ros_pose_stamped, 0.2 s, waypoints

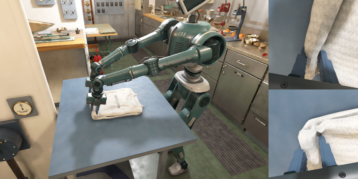R 672 -94 854, 26 1 -96, -96 0 -26, 22. L 672 99 852, 26 0 -96, -96 -1 -26, 22. Base. Camera 652 917 1490, -24 -82 -52, -96 28 0
right_pose: {position: {x: 0.6717, y: -0.0941, z: 0.8536}, orientation: {x: -0.703, y: 0.699, z: -0.092, w: 0.097}}
right_gripper: {position: 0.0224}
left_pose: {position: {x: 0.6723, y: 0.0988, z: 0.8523}, orientation: {x: -0.705, y: 0.697, z: -0.095, w: 0.093}}
left_gripper: {position: 0.0218}
base: {forward: 0.0000, left: 0.0000, turn_left: 0.000}

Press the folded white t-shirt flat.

right_pose: {position: {x: 0.6785, y: -0.0940, z: 0.8524}, orientation: {x: -0.701, y: 0.696, z: -0.109, w: 0.111}}
left_pose: {position: {x: 0.6794, y: 0.0998, z: 0.8522}, orientation: {x: -0.703, y: 0.694, z: -0.111, w: 0.107}}
base: {forward: -0.0002, left: 0.0000, turn_left: 0.000}
